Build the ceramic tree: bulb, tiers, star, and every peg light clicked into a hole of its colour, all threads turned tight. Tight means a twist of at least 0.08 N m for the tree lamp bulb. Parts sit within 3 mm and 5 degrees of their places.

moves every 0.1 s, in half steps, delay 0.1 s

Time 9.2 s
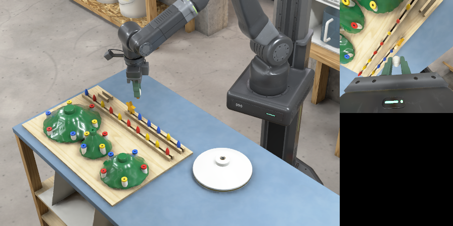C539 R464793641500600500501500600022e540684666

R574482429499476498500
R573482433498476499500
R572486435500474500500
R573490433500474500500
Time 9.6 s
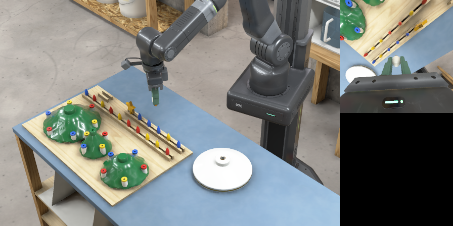C539 R480790625500600500482500598022e549681663

R574492429498474499500
R574492427498472499500
R574492427500472500500
R574492429500474500500
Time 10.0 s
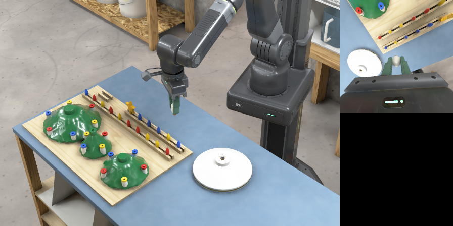C539 R496788609500600500461500592022e557680659

R574494429499474498500
R574498429499472498500
R574502429498472499500
R576508430500472500500
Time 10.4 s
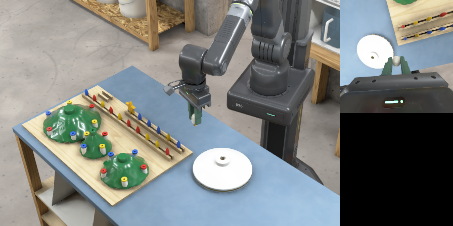C539 R513787593500600500443500582022e563681654

R573514431500474500500
R560524442498478499500
R545534456498484499500
R525536478498490499500
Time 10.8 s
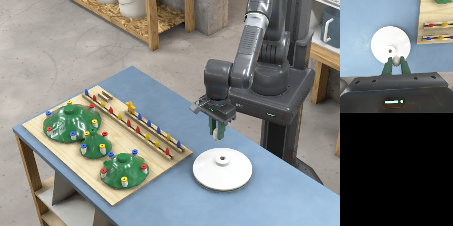C539 R527792579500600500429500570022e567684645

R510532494
R501518502
hold
hold
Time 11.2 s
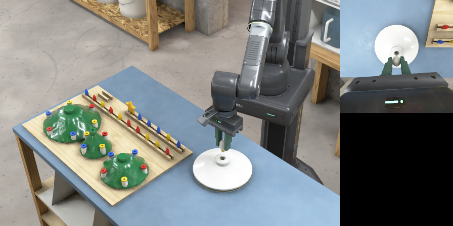C539 R529798577500600500427500568022e566685643

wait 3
R499498502
hold
R499500504
hold
R499498502
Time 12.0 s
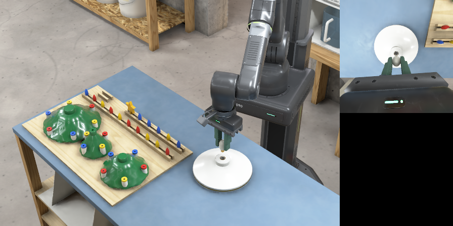C539 R529798577500600500427500568022e566685643

R499500502
R499512502
R501524502
R502528501
R502526501
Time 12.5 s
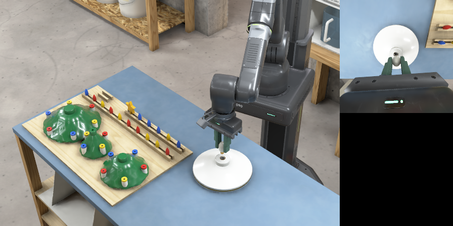C539 R529801577500600500427500568022e565687640

R501520502
R499514502500504500500
R499506502500528500500
R499502502500556500500
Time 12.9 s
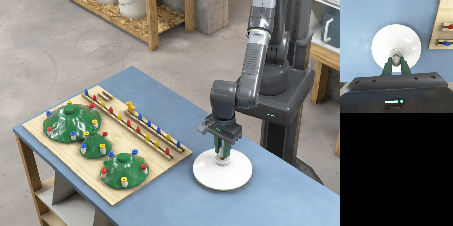C539 R529806577500600500430500571022e565688638

R499502502500580500500
R499502502500594500500
R499502502500600500500
R499502502500602500500
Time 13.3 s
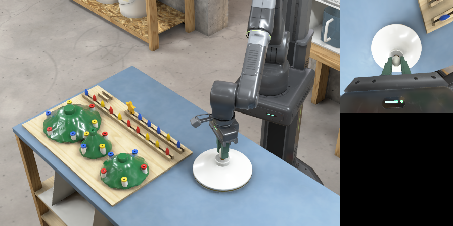C539 R529806577500600500485500599022e565688638

R499502502500602500500
R499502502500602500500
R499502502500604500500
R499502502500604500500
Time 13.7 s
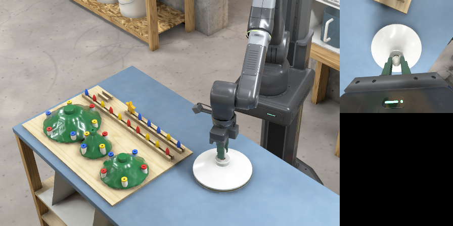C539 R529806577500600500559500581022e565688638

R499502502500602500500
R499502502500602500500
R499502502500602500500
R499502502500602500500
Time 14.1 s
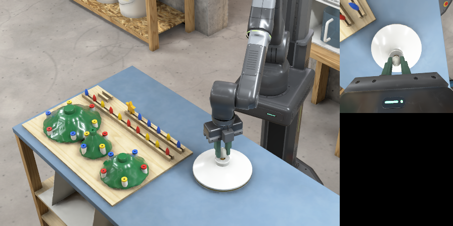C539 R529806577500600500599500516022e565688638

R499502502500602500500
R499502502500602500500
R499502502500604500500
R499502502500604500500
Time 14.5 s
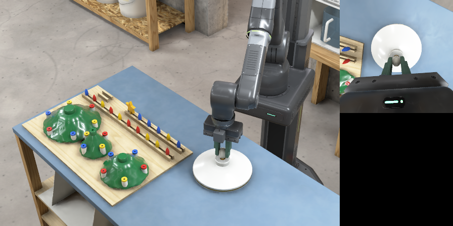C539 R529806577500600500582500442022e565688638

R499502502500602500500
R499502502500602500500
R499502502500602500500
R499502502500602500500
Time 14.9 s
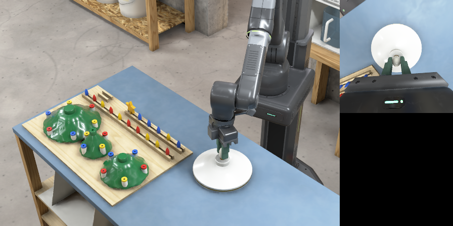C539 R529806577500600500517500401022e565688638

R499502502500602500500
R499502502500604500500
R499502502500604500500
R499502502500602500500
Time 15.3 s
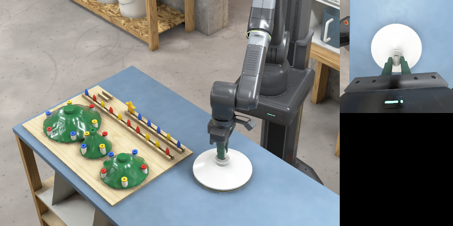C539 R529806577500600500443500418022e565688638

R499502502500602500500
R499502502500600500500
R499502502500586500500
R499502502500568500500
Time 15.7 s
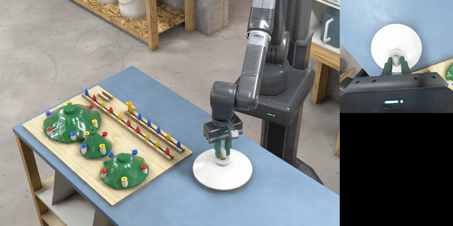C539 R529806577500600500402500479022e565688638

R499500502500540500500
hold
hold
R499500502500500500510
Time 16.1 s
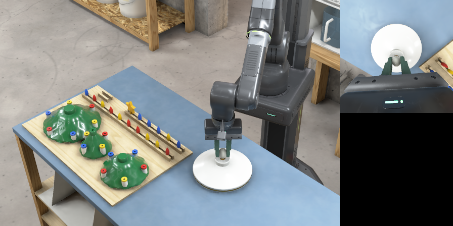C539 R529806577500600500400500504022e565688638

hold
hold
hold
R499500502500496500500
R501498502500472500500
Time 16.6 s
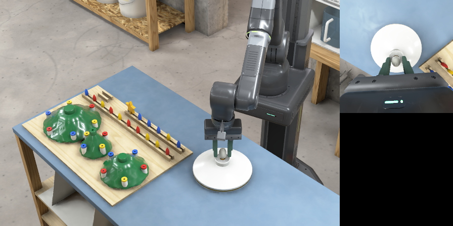C539 R529807577500600500400500503032e565688638

R501498502500444500500
R501498502500420500500
R499500502500404500500
R499500502498396499500
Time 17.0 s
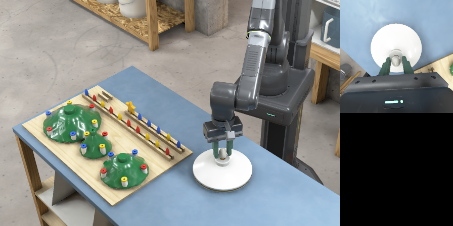C539 R529807577500600500414500448032e565688638

R501498502498394499500
R501498502500394500500
R499498502500394500500
R499500502500396500500
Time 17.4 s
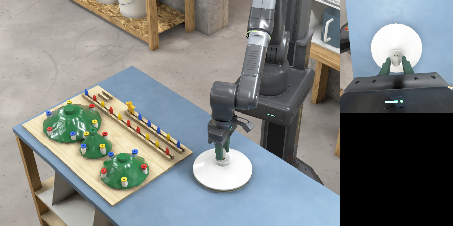C539 R529807577500600500469500405032e565688638

R501500502500396500500
R502498501500394500500
R500498500500394500500
R499498502500394500500
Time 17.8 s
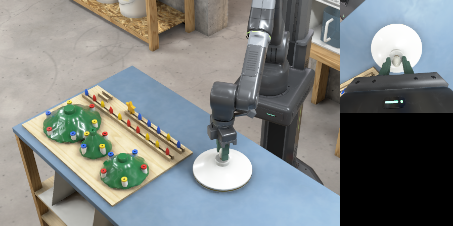C539 R529806577500600500547500412032e565688638

R499500502500394500500
R501498502500394500500
R501498502500394500500
R501498502500396500500
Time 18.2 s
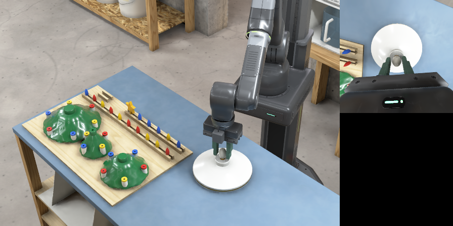C539 R529806577500600500596500474032e565688638

R499500502500396500500
R499500502500394500500
R499498502500394500500
R501498502500394500500
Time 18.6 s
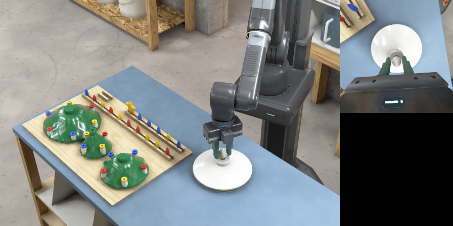C539 R529807577500600500586500551032e565688638

R501498502500394500500
R499498502498394499500
R499498502498396499500
R499500502500396500500
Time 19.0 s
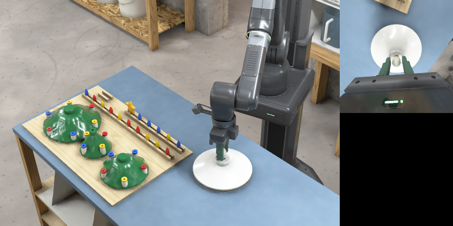C539 R529806577500600500522500598032e565688638

R502500501500394500500
R502498501500394500500
R499498502499398502500
R499498502500412500500
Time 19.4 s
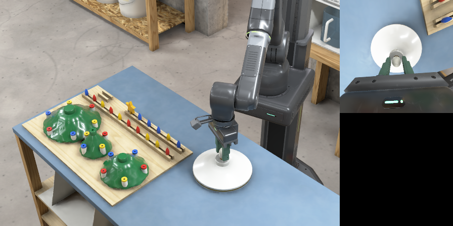C539 R529806577500600500445500584032e565688638

R501498502500430500500
R501500502498460499500
hold
R499498502500500500500
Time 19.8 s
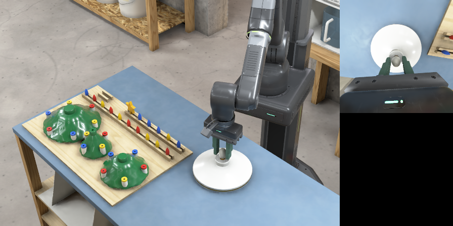C539 R529807577500600500415500553032e565688638

R499498502500502500483
hold
R501500502500500500500
hold
R499498502
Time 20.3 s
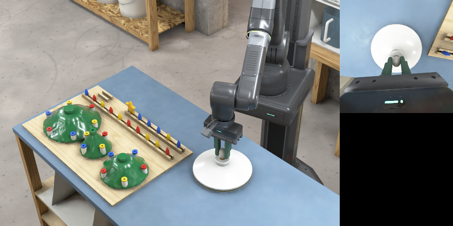C539 R529807577500600500415500553022e565688638

hold
hold
R499498502500528500504
R499500502500558500500
R499500502500582500500
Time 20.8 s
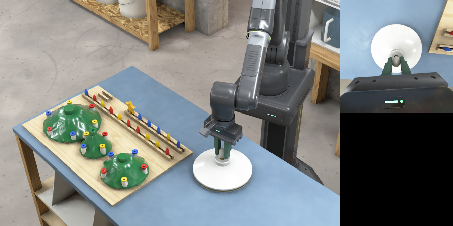C539 R529807577500600500429500570022e565688638

R499500502500598500500
R499500502500604500500
R499500502500604500500
R499500502500604500500
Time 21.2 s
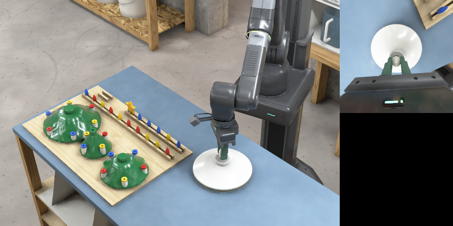C539 R529807577500600500498500600022e565688638

R499500502500606500500
R499500502500606500500
R499500502500606500500
R499500502500606500500
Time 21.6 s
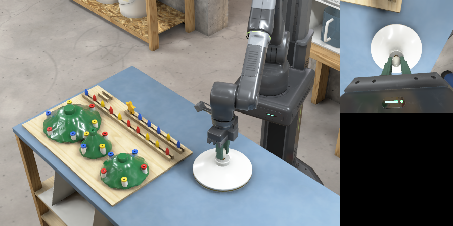C539 R529807577500600500571500570022e565688638

R499500502500606500500
R499500502500606500500
R499500502500606500500
R499500502500606500500
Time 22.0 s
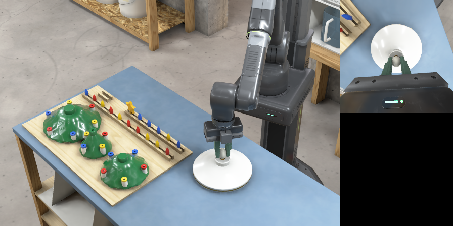C539 R529807577500600500600500497022e565688638

R499500502500604500500
R499500502500604500500
R499500502500606500500
R498500501500606500500
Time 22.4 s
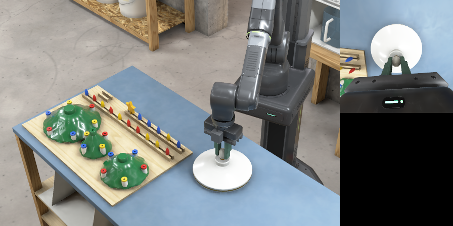C539 R529807577500600500559500419022e565688638

R498500501500606500500
R498500501500606500500
R498500501500606500500
R498500501499606502500
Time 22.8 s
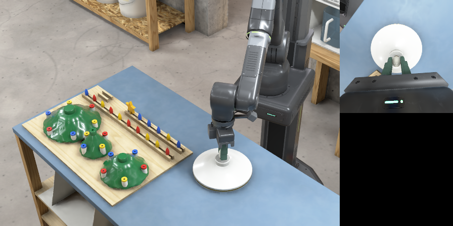C539 R529807577500600500492500400022e565688637

R498500501499606502500
R498500501500606500500
R498500501500606500500
R499500502499604502500
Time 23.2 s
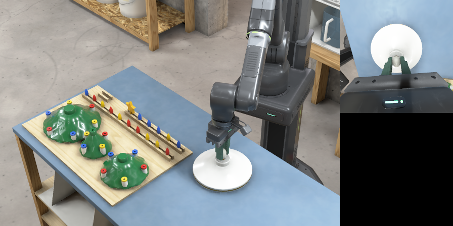C539 R529807577500600500416500445022e564688637

R499500502499602502500
R499500502500588500500
R499500502500568500500
R499500502500540500500
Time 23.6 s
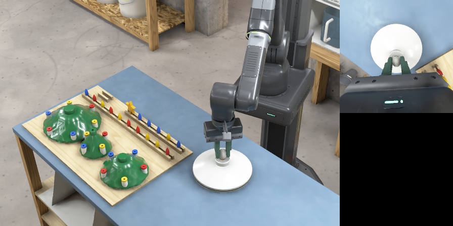C539 R529807577500600500400500498022e564688637

hold
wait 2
R499498502500500500510
hold
hold
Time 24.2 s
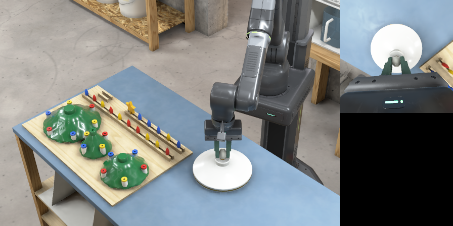C539 R529807577500600500400500504022e565688637

hold
hold
hold
R501500502500484500500
R499500502500458500500
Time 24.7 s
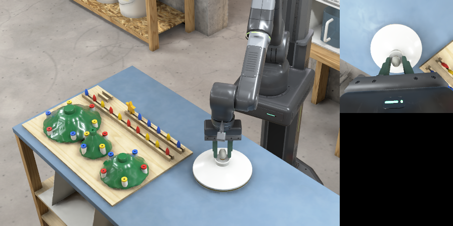C539 R529807577500600500400500503032e564688637

R499498502500432500500
R501498502500410500500
R501498502500398500500
R499498502500394500500
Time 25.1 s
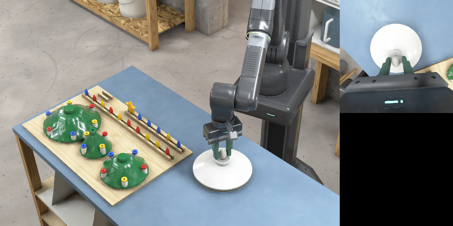C539 R529807577500600500414500448032e565688637

R499498502498394499500
R501500502498396499500
R501500502500396500500
R499498502500394500500
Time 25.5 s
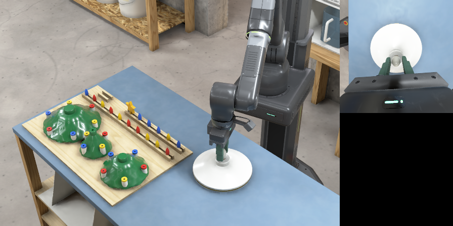C539 R529807577500600500478500402032e565688637

R499498502500394500500
R501498502500394500500
R501500502500394500500
R499500502500394500500
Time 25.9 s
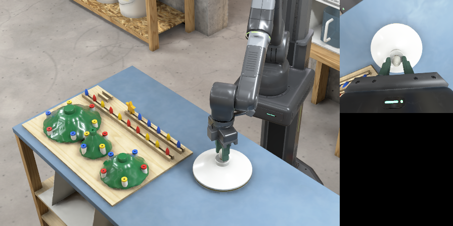C539 R529807577500600500556500417032e564688637

R499498502500394500500
R502498501500394500500
R502498501500396500500
R499500502500396500500
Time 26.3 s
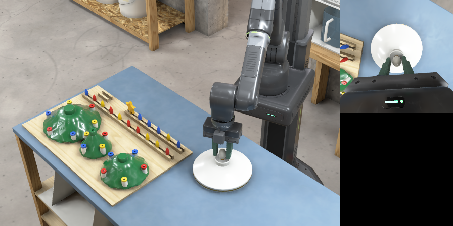C539 R529807577500600500599500483032e564688637

R499500502500394500500
R501498502500394500500
R501498502498394499500
R499498502498394499500
